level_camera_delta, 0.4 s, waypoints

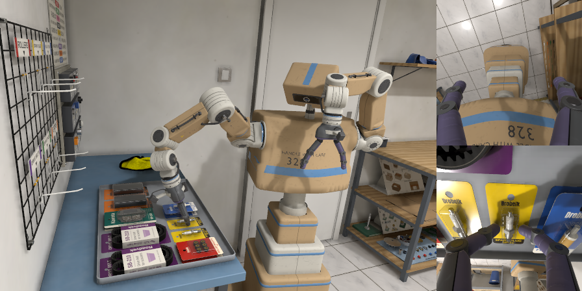R -78 545 931, 32 94 12, -35 0 94, 26, tips 0 -22 146, 0 21 146. L 387 329 969, 0 100 0, -99 0 -13, 126, tips 0 75 146, 0 -74 147. Base. Camera 566, 2 28 96, 100 -7 0

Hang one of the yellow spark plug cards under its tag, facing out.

R500502500500500500474t500516495i500479493 L500500500500500500500
